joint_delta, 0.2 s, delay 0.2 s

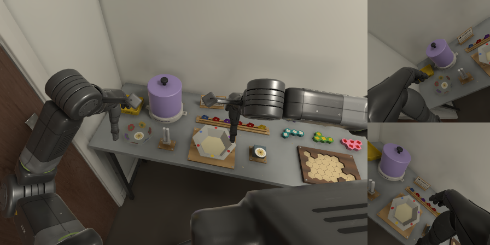R joints 104 23 -81 113 -112 98 -93, 437 -16 277, 0 0 -100, 100 0 0, 96, tips 15 -12 123, 21 106 124, 4 106 125, -13 107 122, -28 104 102. L joints 55 53 -12 126 63 -115 39, 409 305 286, 0 0 -100, -100 0 0, 96, tips 15 12 123, 21 -106 124, 4 -106 125, -13 -107 122, -28 -104 102. Torso joints 280. Base. Camera 47 109 741, 63 2 -78, 7 -100 3

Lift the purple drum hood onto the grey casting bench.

R503493501502502505506500 L492507512504507502499500 B583443532
